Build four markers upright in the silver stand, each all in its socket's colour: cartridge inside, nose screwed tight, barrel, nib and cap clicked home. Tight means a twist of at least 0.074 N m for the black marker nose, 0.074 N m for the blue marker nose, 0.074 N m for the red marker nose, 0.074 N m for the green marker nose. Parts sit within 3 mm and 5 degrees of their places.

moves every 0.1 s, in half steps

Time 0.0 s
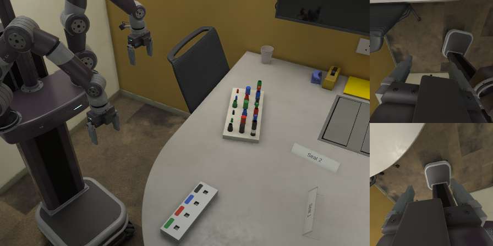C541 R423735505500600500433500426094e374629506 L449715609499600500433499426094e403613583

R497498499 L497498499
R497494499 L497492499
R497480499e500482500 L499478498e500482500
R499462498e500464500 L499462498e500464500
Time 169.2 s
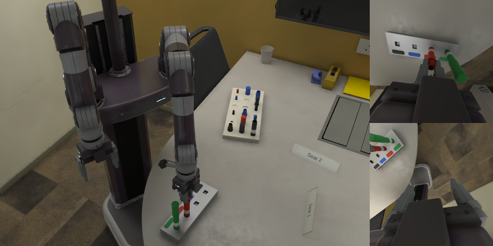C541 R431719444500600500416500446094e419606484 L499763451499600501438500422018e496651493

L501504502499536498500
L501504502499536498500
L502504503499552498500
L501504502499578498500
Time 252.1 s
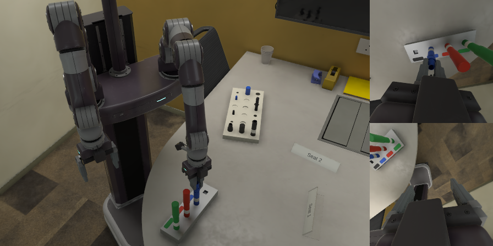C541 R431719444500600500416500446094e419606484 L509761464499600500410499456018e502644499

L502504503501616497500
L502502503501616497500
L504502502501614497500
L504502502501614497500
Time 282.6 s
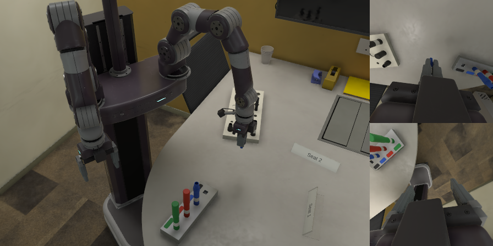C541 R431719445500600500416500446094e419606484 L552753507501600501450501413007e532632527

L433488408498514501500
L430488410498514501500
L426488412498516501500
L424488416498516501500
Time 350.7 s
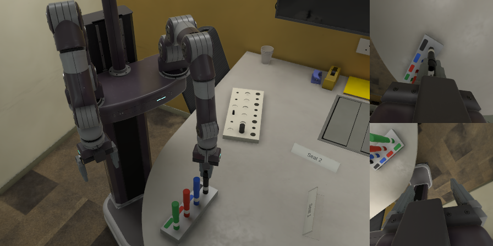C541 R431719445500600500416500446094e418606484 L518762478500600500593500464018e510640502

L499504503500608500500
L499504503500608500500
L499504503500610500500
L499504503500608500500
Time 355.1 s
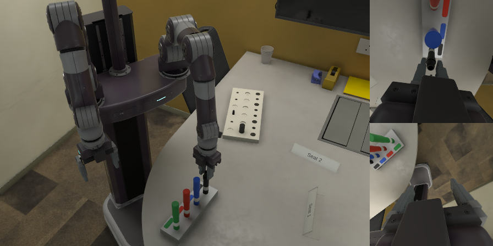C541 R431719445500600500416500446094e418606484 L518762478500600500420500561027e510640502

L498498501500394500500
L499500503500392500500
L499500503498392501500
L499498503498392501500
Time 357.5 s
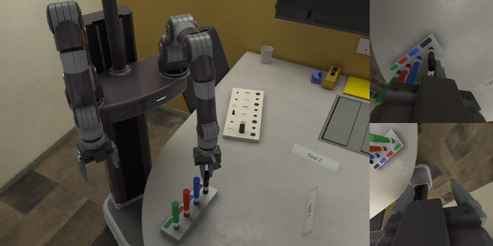C541 R431719445500600500416500446094e418606484 L518763478500600500599500513019e510641502

L498498501
hold
hold
hold
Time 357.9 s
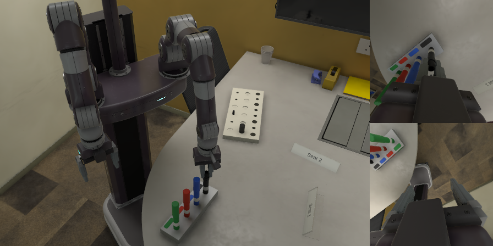C541 R431719444500600500416500446094e418606484 L518763478500600500599500513018e510641502

L499500503500524500500
L499502503500566500500
L499504503500596500500
L499504503500606500500
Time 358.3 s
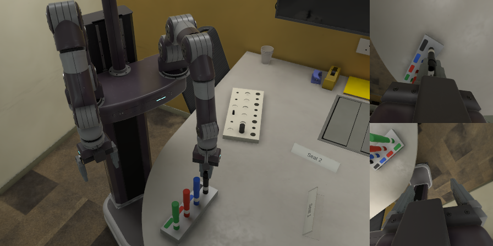C541 R431719445500600500416500446094e418606484 L518763478500600500593500464018e510641502

L499502503500608500500
L499504503500608500500
L499504503500608500500
L499504503500608500500
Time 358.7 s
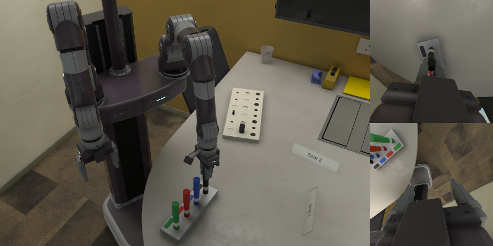C541 R431719445500600500416500446094e418606484 L518763478500600500540500409018e510641502

L499502503502608499500
L499502503502608499500
L499504503500608500500
L501504504500608500500
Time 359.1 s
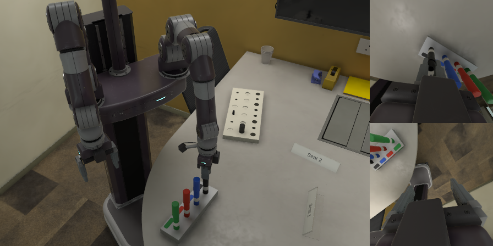C541 R431719444500600500416500446094e418606484 L518763478500600500464500407018e510641502

L501504504502608499500
L499502503502608499500
L499504503502608499500
L501504504502608499500
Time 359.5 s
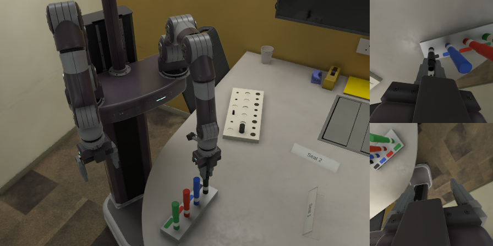C541 R431719444500600500416500446094e418607484 L518763478500600500409500459018e510641502

L501504504500608500500
L502502503500608500500
L502502503501608497500
L501504502501608497500
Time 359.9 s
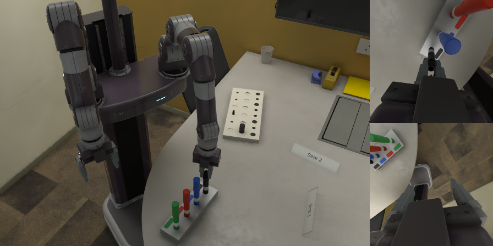C541 R431719444500600500416500446094e418607484 L518763478500600500407500536018e510641502

L499504503499608498500
L502502503499608498500
L502502503499608498500
L501502502499608498500
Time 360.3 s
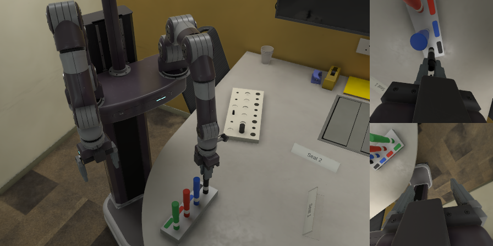C541 R431719444500600500416500446094e418607484 L518763478500600500460500592018e510641502

L501502502501608497500
L501502502499608498500
L501502502499608498500
L501504502499608498500
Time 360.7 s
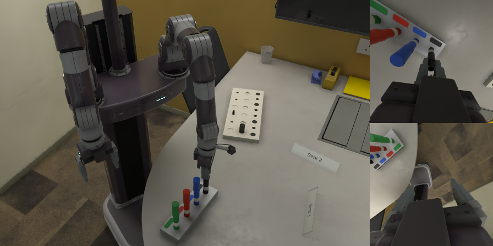C541 R431719444500600500416500446094e418606484 L518763478500600500536500593018e510641502

L501502502500608500500
L501502502500608500500
L501502502500584500500
L501502502499542498500
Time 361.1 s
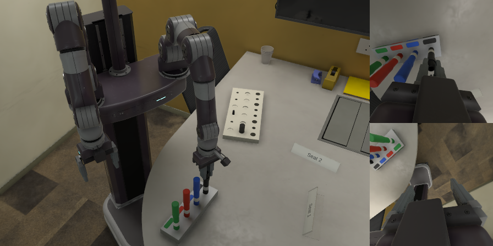C541 R431719444500600500416500446094e418606484 L518763478500600501586500552018e510641502

hold
L501498502500500500500
hold
hold
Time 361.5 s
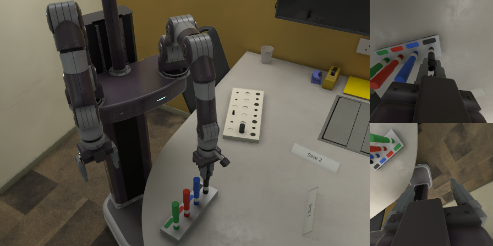C541 R431719444500600500416500446094e418607484 L518763478500600501586500551018e510641502

hold
hold
L499498503500500500510
L499498503500500500509
hold
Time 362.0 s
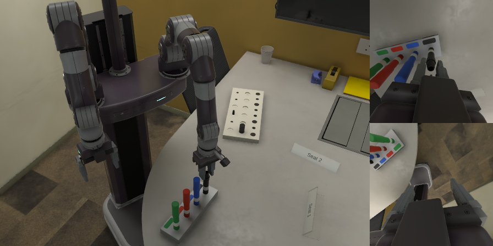C541 R431719444500600500416500446094e418606484 L518763478500600501586500551028e510641502

hold
hold
L500500500500468500500
L500500500500424500500
L499498503499396498500
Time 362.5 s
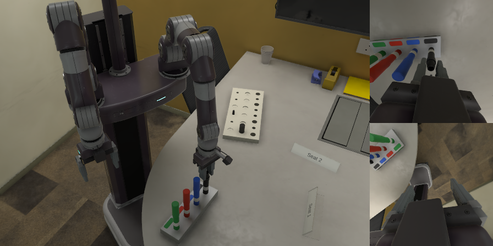C541 R431719444500600500416500446094e418606484 L518763478500600501570500571027e510641502

L499498503499390498500
L499498503500388500500
L499498503500390500500
L499498503500422500500
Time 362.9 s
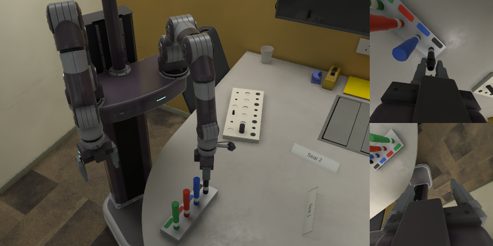C541 R431719445500600500416500446094e418606484 L518763478500600501497499600027e510641502

L499500503500464500500
hold
L501498502500500500472
L500498500
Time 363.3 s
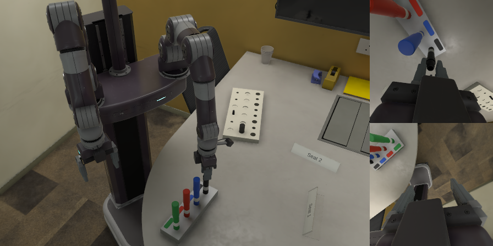C541 R431719444500600500416500446094e418606484 L518763478500600501481499598018e510641502

hold
hold
hold
hold
L499498503498510501500
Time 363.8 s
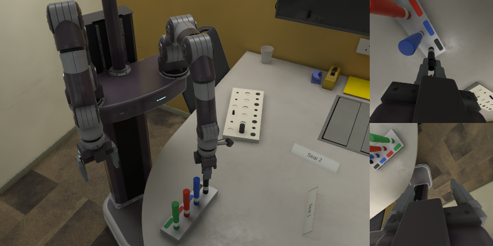C541 R431719445500600500416500446094e418606484 L518763478500600501481499598018e510641502

L499498503498518501500
L498498501500522500500
L499498503500496500500
hold
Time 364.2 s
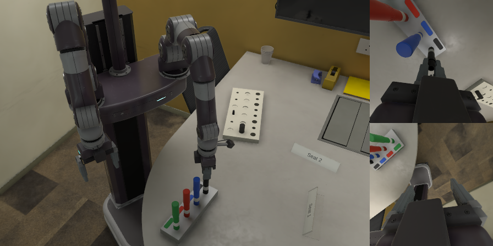C541 R431719444500600500416500446094e418606484 L518763478500600501487499599018e510641502

hold
hold
hold
L499498503500504500500
L499498503500506500500
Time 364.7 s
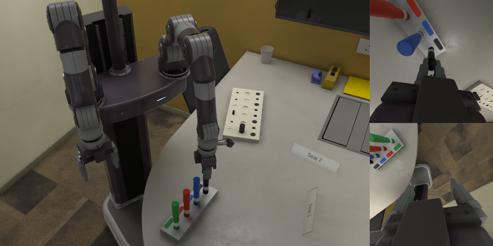C541 R431719444500600500416500446094e418606484 L518763478500600501485499599018e510641502

L499498503500506500500
hold
hold
L499498503500502500519
L499496503500498500500
